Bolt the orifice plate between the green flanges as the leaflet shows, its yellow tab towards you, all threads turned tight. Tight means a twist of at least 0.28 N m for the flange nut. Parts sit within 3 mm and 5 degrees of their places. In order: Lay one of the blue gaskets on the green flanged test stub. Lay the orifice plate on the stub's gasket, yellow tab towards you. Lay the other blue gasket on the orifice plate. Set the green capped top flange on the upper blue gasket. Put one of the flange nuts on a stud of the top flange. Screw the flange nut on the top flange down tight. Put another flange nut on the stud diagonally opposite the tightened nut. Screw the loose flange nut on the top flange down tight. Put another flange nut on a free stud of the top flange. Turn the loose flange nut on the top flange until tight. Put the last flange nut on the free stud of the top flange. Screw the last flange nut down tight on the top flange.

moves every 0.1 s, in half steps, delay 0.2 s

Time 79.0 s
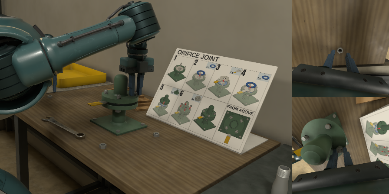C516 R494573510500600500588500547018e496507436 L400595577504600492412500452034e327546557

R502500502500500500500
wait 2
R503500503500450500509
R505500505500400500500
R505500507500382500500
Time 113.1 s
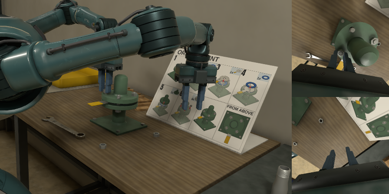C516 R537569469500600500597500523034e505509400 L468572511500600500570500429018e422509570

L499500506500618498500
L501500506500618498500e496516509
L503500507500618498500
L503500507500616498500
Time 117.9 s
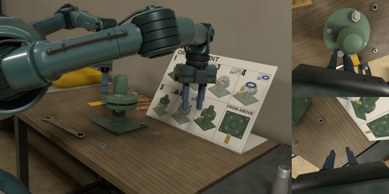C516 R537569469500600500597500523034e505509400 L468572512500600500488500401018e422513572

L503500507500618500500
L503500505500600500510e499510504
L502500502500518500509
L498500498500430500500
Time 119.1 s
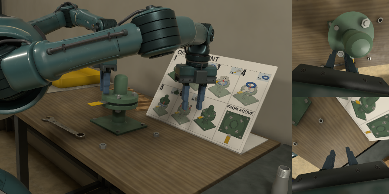C516 R537569468500600500597500523034e505509400 L468572511500600500558500418027e422510570

L500500500500482500500
L495500503500570498500e497508503
L497500503500612498500
L499500506500618500500
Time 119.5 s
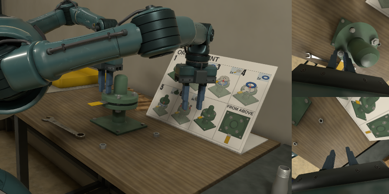C516 R537569469500600500597500523034e505509400 L468572511500600500570500429019e422509570

L499500506500618498500
L501500506500616498500e499514506
L501500506500616498500
L503500507500616498500
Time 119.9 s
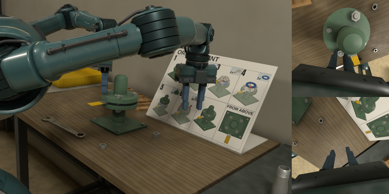C516 R538569469500600500597500523034e505509400 L468572512500600500487500401018e422514572

L505500507500616500500
L505500505500600500510e502508500
L502500502500518498509
L497500497500428500500
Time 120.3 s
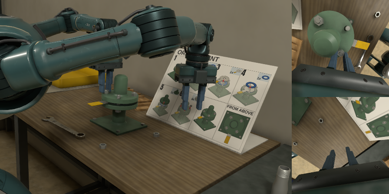C516 R537569468500600500597500523034e505509400 L469572513500600499417499444024e422517573

L495500495500390502500
L497500493500384502500
L499500494500382500500e499478494
L499500494500382500500
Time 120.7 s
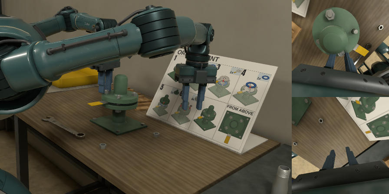C516 R538569469500600500597500523034e505509400 L468572512500600499472499404027e422515572

L501500494500384502500
L503500495500384502500
L503500495500382500500e500476492
L503500497500398500488
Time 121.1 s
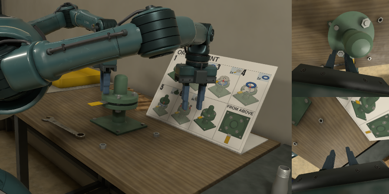C516 R538569469500600500597500523034e505509400 L468572511500600500558500418027e423511571

L500500500500484500500
L498500502500572500500
L497500503500610500500
L499500506500616500500e498518508
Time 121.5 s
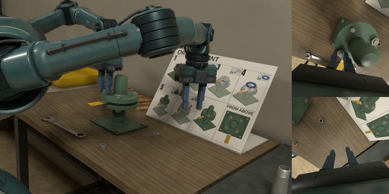C516 R537569469500600500597500523034e505509400 L468572511500600500570500428019e423510570

L499500506500616498500
L501500506500618498500
L503500507500618500500e499514506
L503500507500618500500
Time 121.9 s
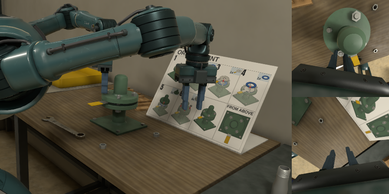C516 R537569469500600500597500523034e505509400 L468572512500600500488500401018e422514572

L505500507500616498500
L505500505500610498500
L503500505500568498500
hold
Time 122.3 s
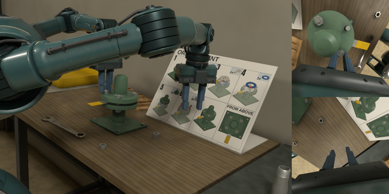C516 R537569468500600500597500523034e505509400 L468572513500600499416500446018e423518573

L502500502500502500500
hold
hold
L500500500502450500509e498484498
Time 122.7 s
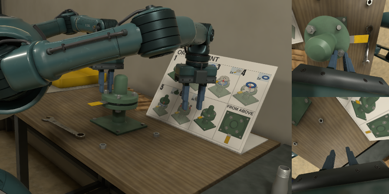C516 R537569468500600500597500523034e505509400 L469572513500600499411499455018e423519573

L498500500502400500500
L497500495500384500500
L495500493500382502500
L497500493500382502500e499478494
